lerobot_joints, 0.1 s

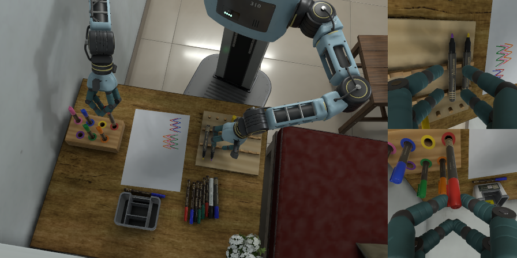R joints 111 54 -105 90 91 -58 -63, 635 -254 211, 55 18 -81, -21 98 7, 10, tips 19 -11 129, 19 15 131, -19 5 127, -19 -4 127. L joints 86 47 -91 100 -85 66 -23, 509 114 75, 11 -36 -93, 26 -89 37, 23, tips 18 20 131, 19 -19 130, -19 -19 131, -19 19 131. Torso joints 578. Base. Camera 957 171 1235, -36 -13 -93, -44 90 4
{"right_j1.pos": 111.2, "right_j2.pos": 54.1, "right_j3.pos": -105.2, "right_j4.pos": 89.9, "right_j5.pos": 90.9, "right_j6.pos": -58.0, "right_j7.pos": -63.2, "right_grip.pos": 9, "right_thumb_x.pos": 18.9, "right_thumb_y.pos": -10.8, "right_thumb_z.pos": 128.7, "right_index_x.pos": 18.6, "right_index_y.pos": 15.1, "right_index_z.pos": 131.0, "right_middle_x.pos": -18.6, "right_middle_y.pos": 4.8, "right_middle_z.pos": 127.2, "right_ring_x.pos": -18.6, "right_ring_y.pos": -3.9, "right_ring_z.pos": 127.1, "left_j1.pos": 86.0, "left_j2.pos": 47.2, "left_j3.pos": -91.0, "left_j4.pos": 100.0, "left_j5.pos": -85.4, "left_j6.pos": 66.0, "left_j7.pos": -22.6, "left_grip.pos": 20, "left_thumb_x.pos": 18.4, "left_thumb_y.pos": 19.8, "left_thumb_z.pos": 130.8, "left_index_x.pos": 18.6, "left_index_y.pos": -19.0, "left_index_z.pos": 130.5, "left_middle_x.pos": -18.6, "left_middle_y.pos": -19.0, "left_middle_z.pos": 131.1, "left_ring_x.pos": -18.6, "left_ring_y.pos": 19.2, "left_ring_z.pos": 130.7, "t1.pos": 577.5, "forward.pos": 0.0, "left.pos": 0.0, "turn_left.pos": 0.0}

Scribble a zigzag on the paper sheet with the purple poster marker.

{"right_j1.pos": 110.4, "right_j2.pos": 54.4, "right_j3.pos": -105.5, "right_j4.pos": 90.4, "right_j5.pos": 90.1, "right_j6.pos": -57.1, "right_j7.pos": -62.9, "right_grip.pos": 0, "right_thumb_x.pos": 18.7, "right_thumb_y.pos": 25.7, "right_thumb_z.pos": 100.0, "right_index_x.pos": 19.6, "right_index_y.pos": -36.9, "right_index_z.pos": 75.0, "right_middle_x.pos": -18.6, "right_middle_y.pos": -35.9, "right_middle_z.pos": 81.8, "right_ring_x.pos": -18.6, "right_ring_y.pos": 36.5, "right_ring_z.pos": 81.8, "left_j1.pos": 84.8, "left_j2.pos": 45.9, "left_j3.pos": -91.7, "left_j4.pos": 98.9, "left_j5.pos": -86.6, "left_j6.pos": 64.7, "left_j7.pos": -21.7, "left_grip.pos": 20, "left_thumb_x.pos": 18.4, "left_thumb_y.pos": 19.0, "left_thumb_z.pos": 130.8, "left_index_x.pos": 18.6, "left_index_y.pos": -19.1, "left_index_z.pos": 130.4, "left_middle_x.pos": -18.6, "left_middle_y.pos": -19.3, "left_middle_z.pos": 131.2, "left_ring_x.pos": -18.6, "left_ring_y.pos": 18.5, "left_ring_z.pos": 130.6, "t1.pos": 577.6, "forward.pos": 0.0, "left.pos": 0.0, "turn_left.pos": 0.0}
